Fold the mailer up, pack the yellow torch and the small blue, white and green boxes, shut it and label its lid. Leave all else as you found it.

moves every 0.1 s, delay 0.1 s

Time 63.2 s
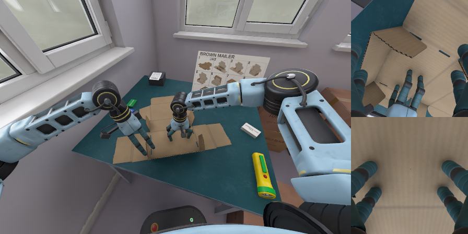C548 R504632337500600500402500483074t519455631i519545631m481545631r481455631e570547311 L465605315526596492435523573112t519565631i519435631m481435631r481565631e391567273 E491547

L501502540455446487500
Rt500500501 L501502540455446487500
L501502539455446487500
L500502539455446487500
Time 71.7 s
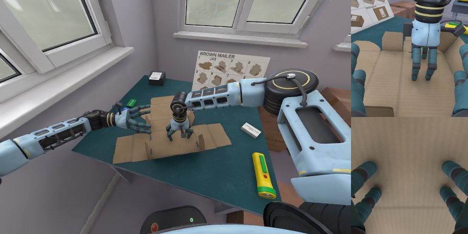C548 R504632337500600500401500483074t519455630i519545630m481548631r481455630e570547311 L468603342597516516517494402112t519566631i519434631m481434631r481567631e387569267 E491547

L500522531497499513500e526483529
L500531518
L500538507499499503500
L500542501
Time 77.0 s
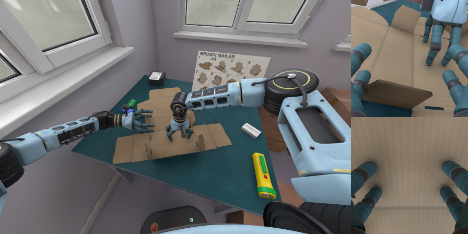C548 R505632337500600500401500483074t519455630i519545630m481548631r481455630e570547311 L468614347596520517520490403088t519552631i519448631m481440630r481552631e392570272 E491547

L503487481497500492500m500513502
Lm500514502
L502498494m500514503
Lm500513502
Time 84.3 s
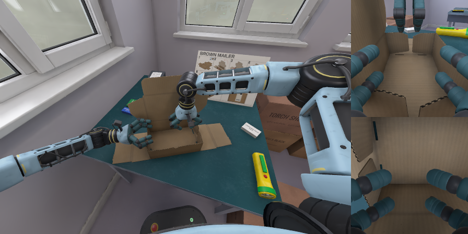C548 R510609334500600500402500483032t519476609i519524609m481525610r481476610e579537306 L471609327599501517517500401067t519542626i519458627m481459627r481541627e383574259 E491547

R525470498499500502500
R539475501498500507500i500501500
R557483505497500511500i500501500
R572493509496499516500
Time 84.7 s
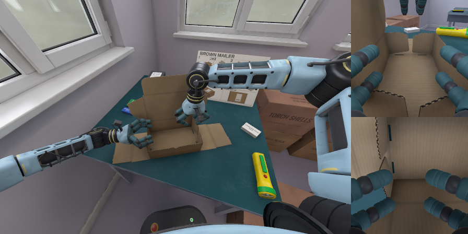C548 R518601333496600500402496483031t519476609i519524609m481524609r481476609e588535302 L471609327599501517517500401067t519542626i519458627m481457627r481542627e383574259 E491547

R579501511496499519500
R576515512495497520500
R570528512495494519500 Lm500495500
R563542513494491518500 Lm500496500
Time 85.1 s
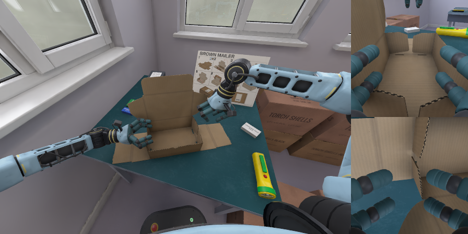C548 R540599336477597496405476482032t519476609i519524609m481524609r481476609e609543287 L471609327599501517517500401067t519542626i519458627m481457627r481542627e383574259 E491547

R559550513494489518500
R552555513495489517500
R545557511496491515500e497516504
R530553508498494510500
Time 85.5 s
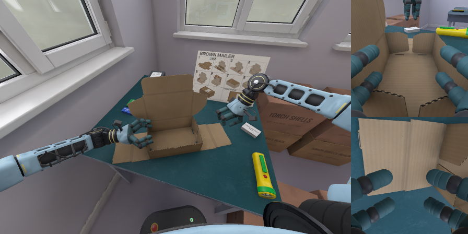C548 R559613340458590485414456474032t519476609i519524609m481524609r481476609e615552280 L471609327599501517517500401067t519542626i519458627m481457627r481542627e383574259 E491547

R516548504 Lm500497500r500501499
R504539502
R499530500
R498519500
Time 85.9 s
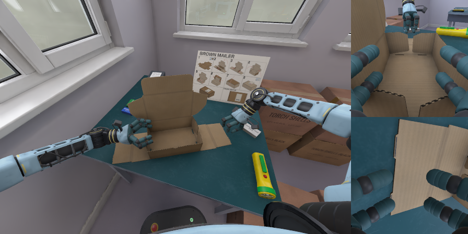C548 R566629341451585481420447471032t519476609i519524609m481524609r481476609e613556283 L471609327599501517517500401067t519542626i519458627m481458627r481542626e383574259 E491547

R498511500
R499504500500500500500 Lr500501500
Lr500501501
R499501500
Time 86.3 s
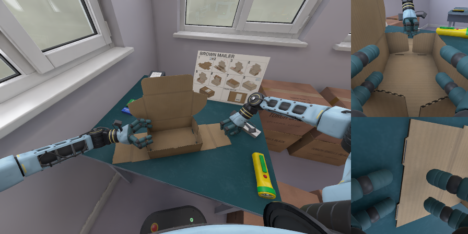C548 R566634341451585481420448471032t519476609i519524609m481524609r481476609e612557284 L471609327599501517517500401067t519542626i519458627m481458627r481542626e383574259 E491547

hold
Rt500499500
Rr500500501
R497501500
R496501500 Lm500497499
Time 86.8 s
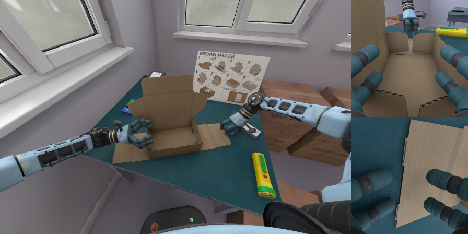C548 R566634341451585481420448471032t519476609i519524609m481524609r481476609e612557284 L471609327599501517517500401067t519542626i519458627m481458627r481542627e383574259 E491547

R494501499
R493501499r500499501
R492501499 Lm500496500
R492501499 Lm500495500
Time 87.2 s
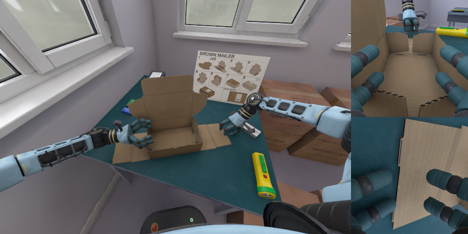C548 R564634341451585481420448471032t519476609i519524609m481524609r481476609e612557284 L471609327599501517517500401067t519542626i519458627m481460626r481542627e383574259 E491547

R493501499
R493501499
Rr500499501
R499500501500500500500r500500501 Lm500494500
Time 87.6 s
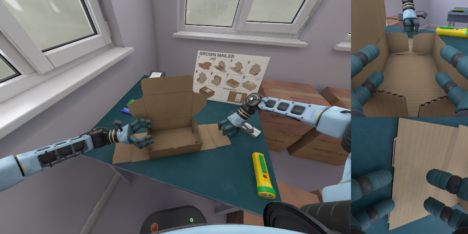C548 R563634340451585482420448471033t519475609i519524609m481524609r481475609e612557284 L471609327599501517517500401067t519542626i519458627m481459626r481542627e383574259 E491547

R500501500 Lm500494501
hold
hold
R499501501
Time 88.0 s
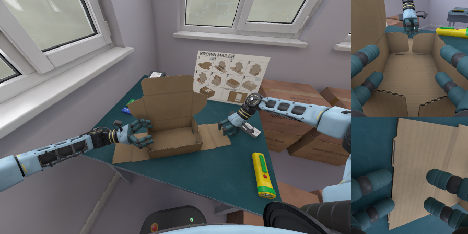C548 R563634340451585482420448471033t519475609i519524609m481524609r481475609e612557284 L471609327599501517517500401067t519542626i519458627m481458627r481541627e383574259 E491547

Rr500501500
Lr500502499
R498502500499499500500
R496501499500498500500 Lm500495499
R495501498503497501500 Lr500502500
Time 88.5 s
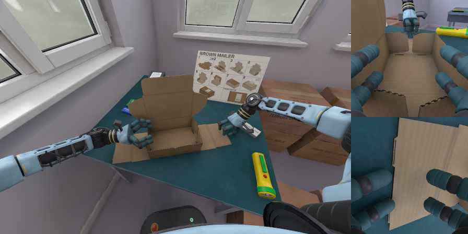C548 R563634340451585482420448471033t519475609i519524609m481524609r481475609e612557284 L471609327599501517517500401067t519542626i519458627m481458627r481542626e383574259 E491547

R495500498507496502500r500501501
R495499497512496505500 L498510500
R495498498516496507500
R495497498520497509500t500500501r500503499
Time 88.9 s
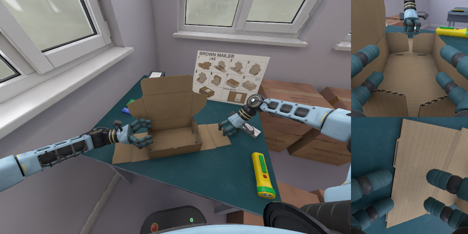C548 R563634340450585487422449464032t519476609i519524609m481524609r481473611e613557282 L471609327599501517517500401067t519542626i519458627m481459627r481542626e382574259 E491547

R495497498522497510500t500500501
R494497499519501510500r500505497
R492497500514506509500r500506497
R490498501508513507500r500506496 Lr500502501
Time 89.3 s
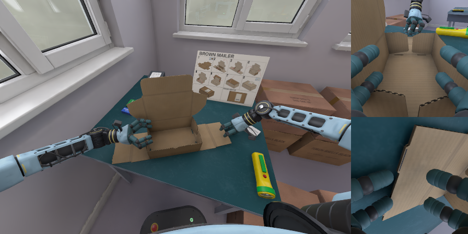C548 R562632340442581506427451453031t519477609i519524609m481524609r481473611e618558273 L471609327599501517517500401067t519542626i519458627m481458627r481542626e382574259 E491547

R489499503504519505500t500498501r500506496
R489500504501523504500r500506496
R490500504499524503500 Lr500501500
R492500504498523503500r500505498
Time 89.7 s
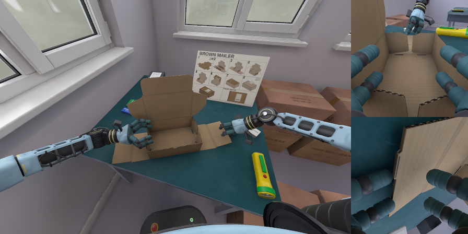C548 R561632341441577523421449466032t519476609i519524609m481524609r481476608e621558266 L471609327599501517517500401067t519542626i519458627m481458627r481542627e382574259 E491547

R494501504497520502500
R496501504497517501500r500504499
R497501504497515500500r500504500
R498500504498514500500r500503500
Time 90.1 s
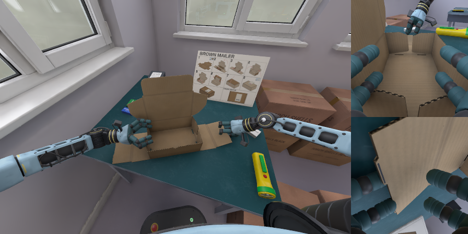C548 R560632343446577533416447486032t519476609i519524609m481524609r481477607e622558263 L471609327599501517517500401067t519542626i519458627m481458627r481542627e383574259 E491547

R499500504498514499500r500502501
R500500504499514499500
R501500505498514499500r500501501
R500496505496514499500r500500501
